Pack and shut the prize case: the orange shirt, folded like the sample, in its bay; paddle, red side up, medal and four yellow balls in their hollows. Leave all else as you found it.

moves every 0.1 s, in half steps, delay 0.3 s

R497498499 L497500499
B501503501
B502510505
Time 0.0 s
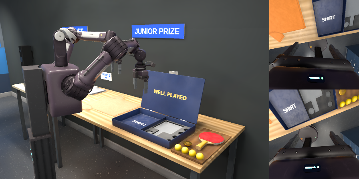C515 R507591577500600501550500414110e476520509 L464577653500600500550500414110e386508654

B505520510
L492500509 B507530515
B509540520
B511548524
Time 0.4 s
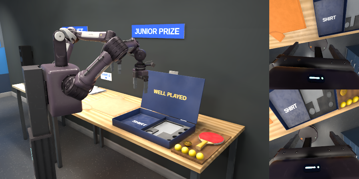C515 R506591582500600501551501414110e476520515 L462577657500600500552501414110e384509659

B512554526
B513558529
B513561531
B513562531
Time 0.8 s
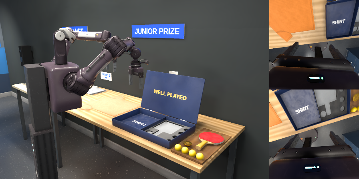C515 R498591612500600500557500418110e472520541 L448578684500600500557500418110e370509679

B513563531
B513561530
B513557529
B512552526
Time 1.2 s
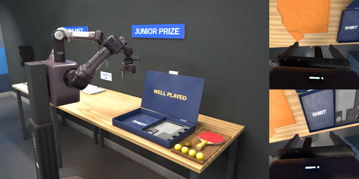C515 R483591649500600500565500424110e465520576 L427577716500600500565500424110e350508703

B510546523
L502498493 B509538519
B507529514
R502500493 B505519509
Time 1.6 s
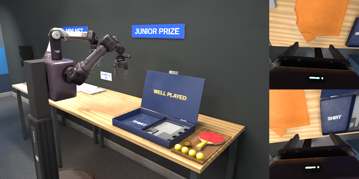C515 R468591681500600500571500429110e456520606 L406578743500600499571500430110e331508723

B502509505
hold
hold
hold
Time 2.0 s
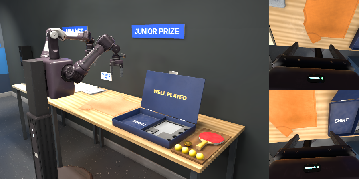C515 R461591693500600500573500432110e452520617 L397578753500600499573499432110e323508731

hold
hold
hold
R499498496
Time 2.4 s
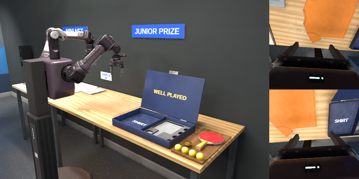C515 R462591691500600501573501432110e452520617 L398577751500600500573500432110e323508730

R503498491
R507496483
R510494480e494494489
R513494475e493492485
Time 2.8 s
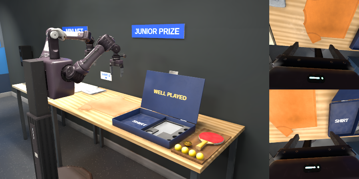C515 R462591691500600500573500432110e452520617 L398578752500600500573500432110e323509731

R515494468e494494481
R517492463501500502500e492494475
R518492458e491494471
R518494452501500502500e491496467
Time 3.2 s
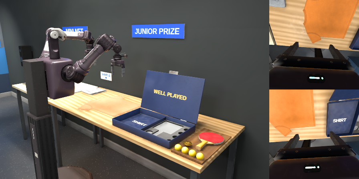C515 R465590686500600500573500432110e450519612 L398577752500600500573500432110e323508731

R518496446501498504500e490496463
R515496443502498508500e489498459
R512498439502498508500e488502456
R509502436503498510500e487504452
